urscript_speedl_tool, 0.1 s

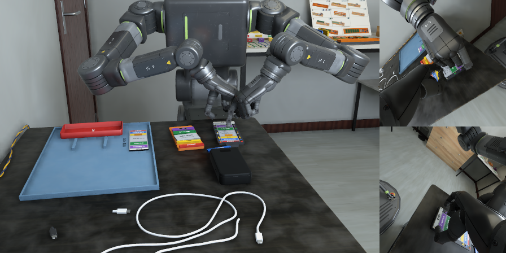R 99 385 1112, 0 100 0, 100 0 6, 38, tips 15 11 114, 15 83 115, 6 44 74, -10 40 66, -22 39 59. L 167 373 1027, 11 99 1, 99 -11 7, 0, tips 33 -77 94, 29 -110 121, 6 -41 64, -10 -37 59, -22 -37 55. Base. Camera 1161, 0 35 94, 100 1 0

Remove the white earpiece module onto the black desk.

speedl(in_tool([0.000, -0.002, 0.035, 0.01, -0.04, 0.00]), a=5) # right
rq_move(155) # right
set_thumb([0.000, 0.000, 0.000]) # right
set_index([0.000, 0.000, 0.000]) # right
set_middle([0.000, 0.000, 0.000]) # right
set_ring([0.000, 0.000, 0.000]) # right
set_little([0.000, 0.000, 0.000]) # right
speedl(in_tool([0.000, 0.000, 0.000, 0.00, 0.00, 0.00]), a=5) # left
rq_move(255) # left
set_thumb([0.000, 0.000, 0.000]) # left
set_index([0.000, 0.000, 0.000]) # left
set_middle([0.000, 0.000, 0.000]) # left
set_ring([0.000, 0.000, 0.000]) # left
set_little([0.000, 0.000, 0.000]) # left
set_base([0.000, 0.000, 0.00])
